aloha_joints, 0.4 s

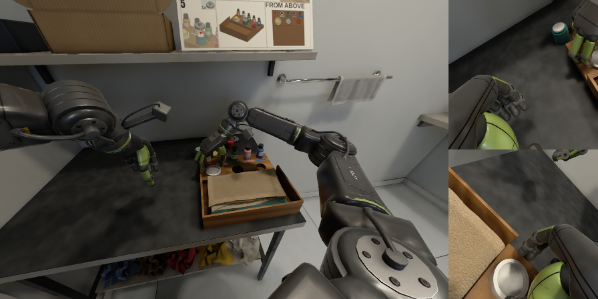R joints 80 60 -69 93 112 -76 -47, 477 -248 62, 0 1 -100, 21 98 1, 57, tips 15 12 124, 23 84 126, 6 86 125, -10 41 64, -21 40 58. L joints 130 15 -108 101 -79 62 -108, 439 -46 160, -16 -6 -99, -96 25 14, 46, tips 15 -16 124, 21 -77 125, 4 -78 125, -13 -78 122, -28 -80 109. Torso joints 239. Base. Head -33 35. Camera 95 -50 444, 68 -45 -58, -55 -84 0
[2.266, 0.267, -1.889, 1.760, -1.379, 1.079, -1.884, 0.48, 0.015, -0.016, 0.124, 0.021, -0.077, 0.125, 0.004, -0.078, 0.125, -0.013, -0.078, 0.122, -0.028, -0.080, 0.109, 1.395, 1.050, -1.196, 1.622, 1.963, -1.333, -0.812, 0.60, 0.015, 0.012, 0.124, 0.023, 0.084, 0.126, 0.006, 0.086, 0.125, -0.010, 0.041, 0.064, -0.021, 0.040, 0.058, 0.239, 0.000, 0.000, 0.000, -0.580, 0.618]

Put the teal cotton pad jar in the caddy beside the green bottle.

[2.266, 0.267, -1.889, 1.760, -1.379, 1.079, -1.884, 0.48, 0.015, -0.016, 0.124, 0.021, -0.078, 0.125, 0.004, -0.078, 0.125, -0.013, -0.077, 0.122, -0.028, -0.079, 0.109, 1.478, 1.024, -1.153, 1.589, 1.987, -1.434, -0.759, 0.69, 0.015, 0.006, 0.124, 0.024, 0.087, 0.126, 0.006, 0.087, 0.125, -0.009, 0.040, 0.066, -0.021, 0.039, 0.060, 0.239, 0.000, 0.000, 0.000, -0.578, 0.618]
